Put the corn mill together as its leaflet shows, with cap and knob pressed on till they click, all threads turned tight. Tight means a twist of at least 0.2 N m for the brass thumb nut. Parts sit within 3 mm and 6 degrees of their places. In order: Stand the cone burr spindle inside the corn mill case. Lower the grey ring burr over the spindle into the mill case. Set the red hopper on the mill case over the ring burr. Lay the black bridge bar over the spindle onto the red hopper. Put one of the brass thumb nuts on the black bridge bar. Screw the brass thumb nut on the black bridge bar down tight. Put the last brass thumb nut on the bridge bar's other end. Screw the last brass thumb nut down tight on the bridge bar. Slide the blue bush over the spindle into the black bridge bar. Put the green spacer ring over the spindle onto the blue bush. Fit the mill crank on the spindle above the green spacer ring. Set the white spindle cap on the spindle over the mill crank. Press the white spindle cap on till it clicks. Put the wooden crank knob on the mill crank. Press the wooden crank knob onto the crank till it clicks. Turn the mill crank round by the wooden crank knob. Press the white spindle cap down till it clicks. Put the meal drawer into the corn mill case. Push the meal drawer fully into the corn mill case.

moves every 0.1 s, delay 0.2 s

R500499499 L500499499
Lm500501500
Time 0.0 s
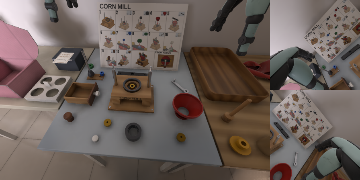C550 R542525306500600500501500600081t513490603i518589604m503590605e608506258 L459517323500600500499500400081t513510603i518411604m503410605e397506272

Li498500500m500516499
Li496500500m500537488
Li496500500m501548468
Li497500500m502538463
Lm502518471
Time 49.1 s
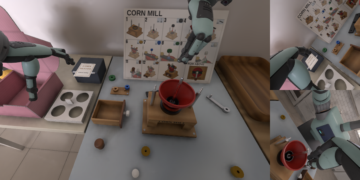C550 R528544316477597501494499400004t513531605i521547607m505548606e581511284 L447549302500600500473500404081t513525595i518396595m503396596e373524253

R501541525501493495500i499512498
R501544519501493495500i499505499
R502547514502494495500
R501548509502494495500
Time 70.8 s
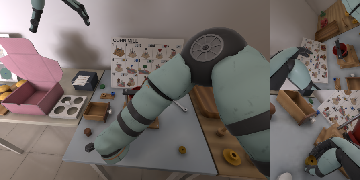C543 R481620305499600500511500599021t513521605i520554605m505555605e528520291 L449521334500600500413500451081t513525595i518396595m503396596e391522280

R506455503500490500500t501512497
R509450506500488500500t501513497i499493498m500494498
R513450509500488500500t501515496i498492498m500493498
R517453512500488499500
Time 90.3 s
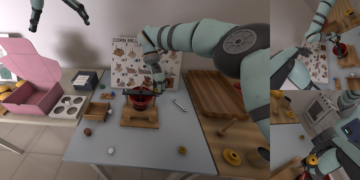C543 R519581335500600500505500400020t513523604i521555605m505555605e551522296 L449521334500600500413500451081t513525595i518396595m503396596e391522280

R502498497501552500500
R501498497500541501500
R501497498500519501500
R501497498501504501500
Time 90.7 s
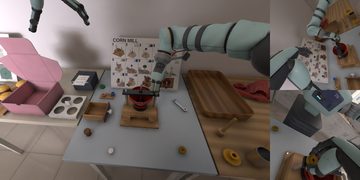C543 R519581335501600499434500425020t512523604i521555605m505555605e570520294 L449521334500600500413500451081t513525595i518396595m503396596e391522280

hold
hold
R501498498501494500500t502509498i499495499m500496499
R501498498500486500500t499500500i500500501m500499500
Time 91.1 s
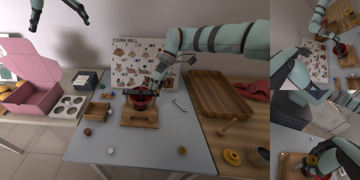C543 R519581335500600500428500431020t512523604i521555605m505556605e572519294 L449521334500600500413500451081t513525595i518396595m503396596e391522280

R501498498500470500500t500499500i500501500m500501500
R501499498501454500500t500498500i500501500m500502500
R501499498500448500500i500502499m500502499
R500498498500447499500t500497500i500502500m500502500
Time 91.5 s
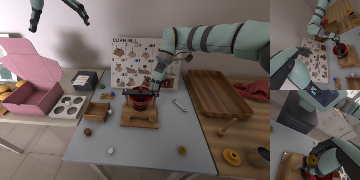C543 R519581335500600500455500411023t512521604i521557606m504557606e560522296 L449521334500600500413500451081t513525595i518396595m503396596e391522280

R500498497500447499500t500497500i500503500m500503500
R501499497500447500500
R501499497500446500500e476485490
R502499497500446500500i499501500m501500500
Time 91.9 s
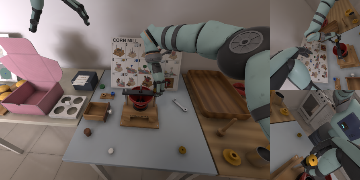C543 R519580335500600500533500405029t512518604i521559606m504560605e544521295 L449521334500600500413500451081t513525595i518396595m503396596e391522280

R502499498500446500500m501500500
R502499498501446500500
R502498499501448500500
R501498499500448500500
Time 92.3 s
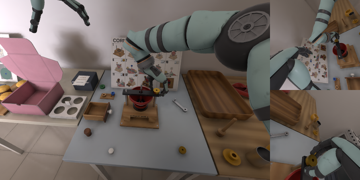C543 R519581335500600499592500460031t512518604i520561606m505561606e542510290 L449521334500600500413500451081t513525595i518396595m503396596e391522280

R500498498500447500500
R501498498500448500500
R501498499500448500500
R501498499500448501500
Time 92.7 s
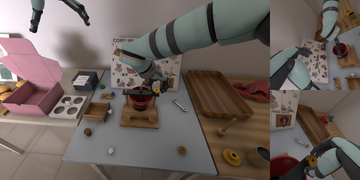C543 R519581335501600500592499540031t512517604i520561606m505561606e552501286 L449521334500600500413500451081t513525595i518396595m503396596e391522280

R501499499500447501500
R501499499500447501500
R502499499499448501500
R502499499499448501500
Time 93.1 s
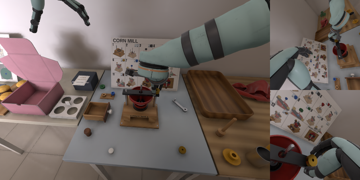C543 R519581335501600500534500594031t512517604i520561606m505561606e571499282 L449521334500600500413500451081t513525595i518396595m503396596e391522280

R502499499499448501500
R502499500500451501500
R502498501500470501500
hold
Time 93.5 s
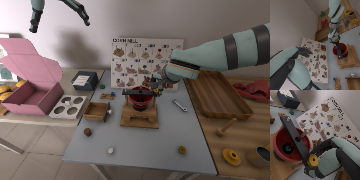C543 R519581335501600499456501590031t512517604i520561606m505561606e588506279 L449521334500600500413500451081t513525595i518396595m503396596e391522280

R500499500500499501500
hold
hold
Rt500503500i500496500m500497500
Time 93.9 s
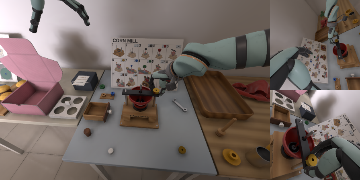C543 R519581335500600500440500580031t512517604i520561606m505561606e590507279 L449521334500600500413500451081t513525595i518396595m503396596e391522280

Rt500505500i500494500m500494500
Ri500494500
Rt500505500i500498500m500494500
Rt501502500i500496499m500498499
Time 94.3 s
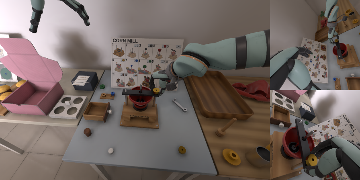C543 R519581335500600500441500580024t512521605i520557606m505557606e590507279 L449521334500600500413500451081t513525595i518396595m503396596e391522280

Rt501509498i499493498m500495498
Rt502515495i499490497m500493496
Rt502517495m500492497
R500498498500502500500
R500498498500511500500t501516495i498490497
R500498498500523500500
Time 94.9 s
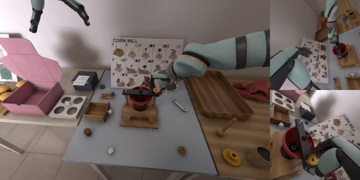C543 R519581335500600500441500581021t513523604i521556606m505556605e590507279 L449521334500600500413500451081t513525595i518396595m503396596e391522280

R500498498500537499500m499492497
R500499498500547499500e463484507
R500498499501551500500
R501498499501552500500
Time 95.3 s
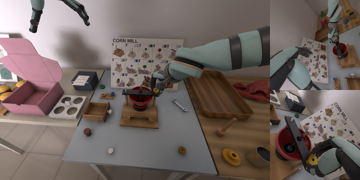C543 R519581335500600499480501598020t512523604i521556606m505556605e580502281 L449521334500600500413500451081t513525595i518396595m503396596e391522280

R501498499500553500500
R501498499500553499500
R501498499500552499500
R501498499500552500500
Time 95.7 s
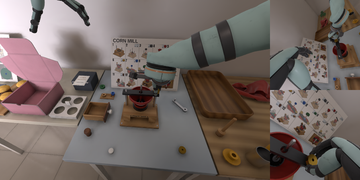C543 R519581336500600500556501583020t511522604i520555605m505555605e561500284 L449521334500600500413500451081t513525595i518396595m503396596e391522280

R501498499500551500500
R502498498500551499500t504517495
R502498498500552499500
R501498498501552500500
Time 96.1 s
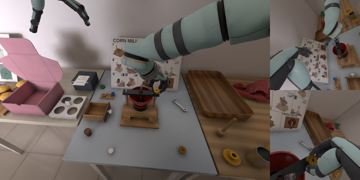C543 R519581335500600500598500517020t511522604i520555605m505555605e546505288 L449521334500600500413500451081t513525595i518396595m503396596e391522280

R502498498501551500500
R502498498500551500500
R501498499500551500500
R502498498500551500500
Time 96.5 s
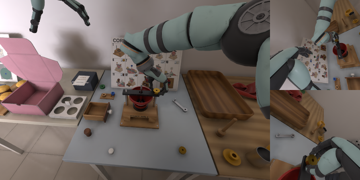C543 R519581335500600500581500442020t512522604i520555605m505555605e540515292 L449521334500600500413500451081t513525595i518396595m503396596e391522280

R502499498500551500500
R502499498500551500500
R503498497501552500500
R502498498501552501500e543498501
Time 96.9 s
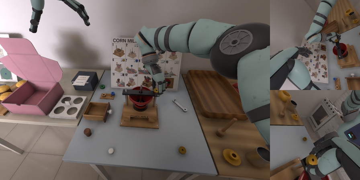C543 R519581335501600500516500401020t512523604i520556605m505555605e548523296 L449521334500600500413500451081t513525595i518396595m503396596e391522280

R502498498501552501500
R502498497500549501500
R501498497500530501500
R501498498500510501500
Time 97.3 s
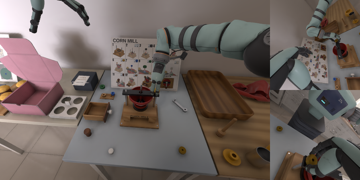C543 R519581335501600500441501419020t512523604i520555605m504555605e568520294 L449522334500600500413500451081t513525595i518396595m503396596e391522280

hold
R500498498501500500500
hold
hold
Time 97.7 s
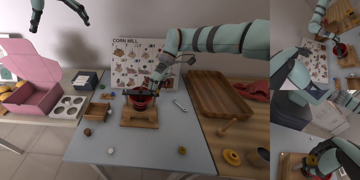C543 R519581335500600499427500431020t511523604i520555605m504555605e571519294 L449522334500600500413500451081t513525595i518396595m503396596e391522280

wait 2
R501497497
hold
R501497497
hold
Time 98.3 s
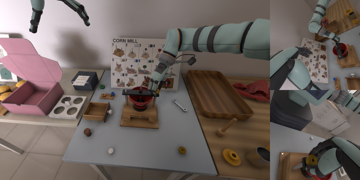C543 R519581335500600500427500431020t512523604i520555605m504555605e571519293 L449522334500600500413500451081t513525595i518396595m503396596e391522280

hold
R501497497500494500500t502509498i499495499m500497499
R501497497500486500500t500501500i501500500m500499500
R501498497501470500500t500499500i500501500m500501500
R501498497501454500500t500499500i500502500m500502500
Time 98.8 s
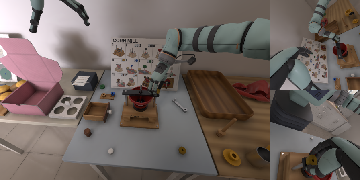C543 R519581335500600499432500427021t512522604i520555605m504556605e568520294 L449521334500600500413500451081t513525595i518396595m503396596e391522279

R501498498500448500500t500498500i500502500m500502500
R500498498500447500500t500498500i500503500m500503500
R499499498500446499500t500497500i500503500m500503500
R500499498500446499500i500503500
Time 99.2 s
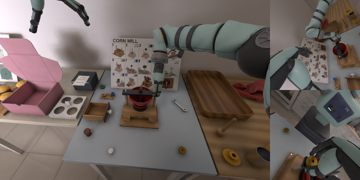C543 R519581335499600500493500400026t512519605i521557606m504558605e551522297 L449521334500600500413500451081t513525595i518396595m503396596e391522280

R501499498500447499500
R502499497500446499500t501500500m501501500
R502498498500446500500
R502498498500447500500e504476488
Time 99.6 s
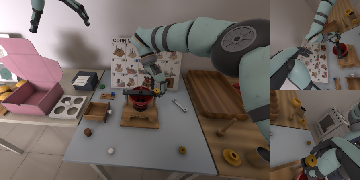C543 R519581335500600500568500426031t512517604i521561606m504560605e541516293 L449522334500600500413500451081t513525595i518396595m503396596e391522280

R501498498501448500500
R501498499501447500500
R501498499500447500500i499500500
R501499499500448500500
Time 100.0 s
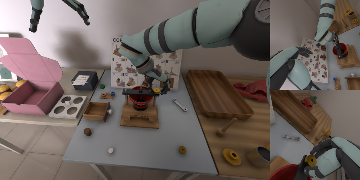C543 R519580335500600500600500499031t512517604i521561606m505561605e546504288 L449521334500600500413500451081t513525595i518396595m503396596e391522280

R501498499500448501500
R501498499499448501500
R501499498500448500500
R501499499500448501500
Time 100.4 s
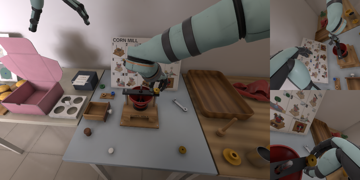C543 R519580335500600500569500572031t512517604i520561606m505561605e561499284 L449521334500600500413501451081t513525595i518396595m503396596e391522280

R501499499499447501500
R502499499500447501500
R502499499500448501500
R502499500499452501500
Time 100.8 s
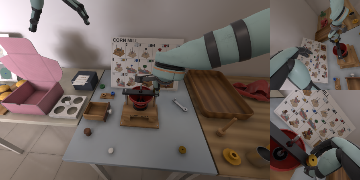C543 R519580335501600500494500600031t512517604i520561606m505561605e581502280 L449521334500600500413500451081t513525595i518396595m503396596e391522280

R501498501500470501500
hold
hold
hold
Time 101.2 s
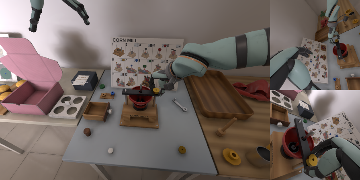C543 R519580335501600501441500581031t512517604i520561606m505561606e590507279 L449521334500600500413500451081t513525595i518396595m503396596e391522280

R501499499
R501499499500500500500
R501499499t500505500i500494500m500494500
hold
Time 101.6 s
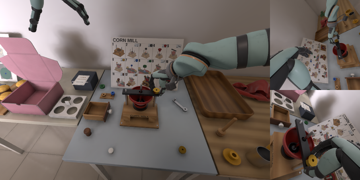C543 R519580335500600500441500581031t512517604i520561606m505561606e590507279 L449521334500600500413500451081t513525595i518396595m503396596e391522280

Rt500505500i500494500
Rt500505500i500499499m500500499
Rt500503499i500496499m500497499
Rt501510497i499493498m500494497
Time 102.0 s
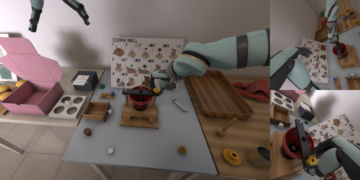C543 R519580335500600500441500581024t512522605i520558606m505558605e590507279 L449521334500600500413500451081t513525595i518396595m503396596e391522280

Rt502515495i499489497m500490497
Rt502516495
R501498498500506500500
R501498498500517500500
R500499498500530500500
R501499498500542500500e468484505
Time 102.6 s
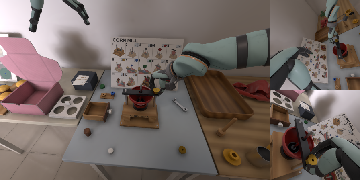C543 R519580335500600500447500585021t513523604i521556605m506557605e588505279 L449521334500600500413500451081t513525595i518396595m503396596e391522280

R501498498500550500500
R501498498500553500500
R501498499500552499500
R501498499501552499500
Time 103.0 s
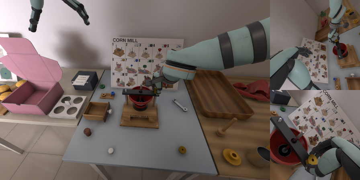C543 R519580335500600499510501600021t513523604i521556605m506557605e573499281 L449521334500600500413500451081t513525595i518396595m503396596e391522280

R501498498501553499500
R502498498500552500500
R502499498500551500500
R502499498500552499500
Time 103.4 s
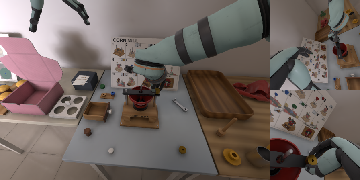C543 R519580335500600500578500562021t513523604i521556605m506556605e554500285 L449521334500600500413500451081t513525595i518396595m503396596e391522280

R502498498500552500500
R502498497500551500500
R501498497500551500500
R501498498501551500500
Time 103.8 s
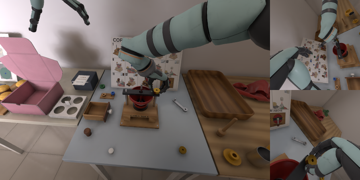C543 R519580335500600500599500487021t513522604i521555605m506556605e542508289 L449521334500600500413500451081t513525595i518396595m503396596e391522280

R502498497500551500500
R502498497500551500500
R501499498500551500500
R501499497500551500500
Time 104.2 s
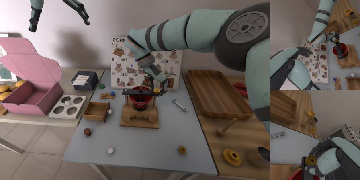C544 R519580335500600500561500421021t513522604i521555605m506556605e541518293 L449521333500600500413500451081t513525595i518396595m503396596e391522279

R502499497500551500500
R502499497500552500500
R502498497500552500500
R501498498500552500500e545492493 Le502501502
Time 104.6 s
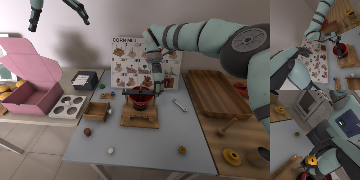C543 R519580335500600500487500401021t513522604i521555605m506556605e556521296 L449521333500600500413500451081t513525595i518396595m503396596e391522280

R501498498500540500500t502518495i498493498
R501498497500519501500
R500498498501505501500
hold
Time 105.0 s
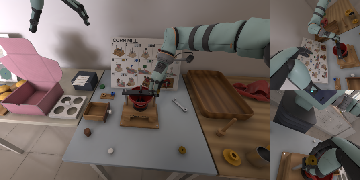C543 R519581335500600499429500429021t512522604i520555605m506556605e570519294 L449521334500600500413500451081t513525595i518396595m503396596e391522280

Rt503515496i499494499m499493497
R501498498500496500500t501508498i500497499m500496498
R501498498500491500500t499500500i500499500m501500500
R501499499500479499500t500499500i500501500m500501500
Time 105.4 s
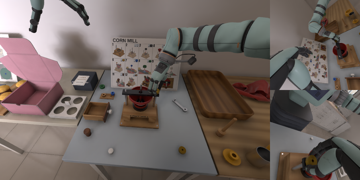C543 R519580335500600500429500430021t512522604i520555605m505556605e570518294 L449521334500600500413500451081t513525595i518396595m503396596e391522280

R501499499501462499500t500498500i500501500m500502500
R501499498500450500500t500498500i500502500m500502500
R500499498500447500500t500497500i500502500m500502500
R500499498500447500500i500503500m500503500
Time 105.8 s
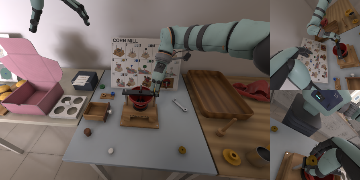C543 R519580335500600500465500406025t512520604i520557605m505558606e557522297 L449521334500600501413500451081t513525595i518396595m503396596e391522280

R500498498500447499500
R501498497501447499500i500502500
R502499497501446500500
R502499498500446500500t501500500
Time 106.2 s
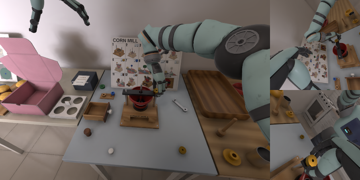C543 R519580335500600500543500410030t512518604i520560605m505561606e542519294 L449521334500600500413500451081t513525595i518396595m503396596e391522280

R502498498500447499500e499477488
R502498498500447500500
R501499499500447500500
R501498499501448500500
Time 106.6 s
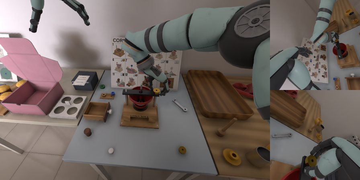C543 R519580335500600500595500470031t513518604i520561606m505562606e543508289 L449521334500600500413500451081t513525595i518396595m503396596e391522280

R501498498500448500500
R501498498500448500500
R501498499500448501500
R501499499499448501500
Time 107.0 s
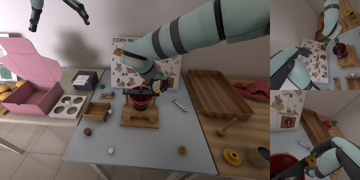C543 R519580335501600500587499549031t513518604i520561606m505562606e554500285 L449521334500600500413500451081t513525595i518396595m503396596e391522280

R501499499500447501500
R501499499500447501500
R501499499500448500500
R502499499500448500500
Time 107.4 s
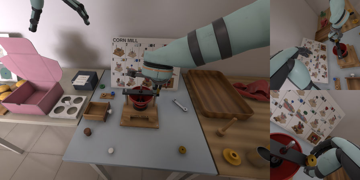C543 R519580335501600500524500597031t513518604i520561606m505562606e574499281 L449521334500600500413500451081t513525595i518396595m503396596e391522280

R502499499499448501500
R502499500499460501500
R502498502500481501500
hold
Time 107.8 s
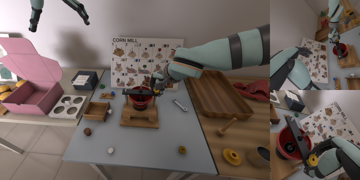C543 R519580335501600500449501586031t513518604i520561606m505562606e589506279 L449521334500600500413500451081t513525595i518396595m503396596e391522280

hold
hold
hold
hold
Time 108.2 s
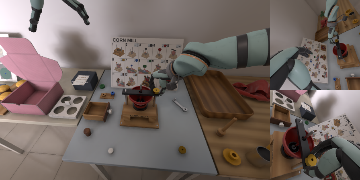C543 R519580335501600500440500580031t513518604i520561606m505562606e590507279 L449521334500600500413500451081t513525595i518396595m503396596e391522280

R500500499
hold
R500499499
hold
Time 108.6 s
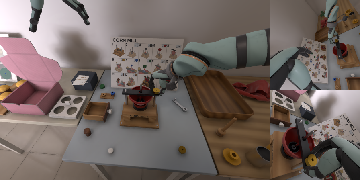C543 R519580335501600500441500581031t513518604i520561606m505562606e590507279 L449521334500600500413500451081t513525595i518396595m503396596e391522280

hold
Rt500505500i500494500m500494500
hold
Ri500494500m500494500
Rt500504500i500499499m500494499
Rt500503499i499496499m500498499
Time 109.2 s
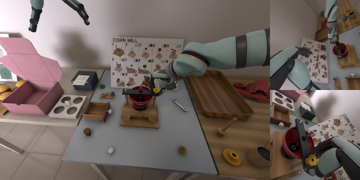C543 R519580335501600500441500581023t513521605i520557606m505556606e590507279 L449521334500600500413500451081t513525595i518396595m503396596e391522280

Rt501510498i499493498m500495498
Rt501512496i499492498m500494497
Rt501512497
R501498498500506500500i499492498
R501498499500517500500
R501498499500530500500t501512497i498491498m499493498
R501498498500542500500t502513497e469485505
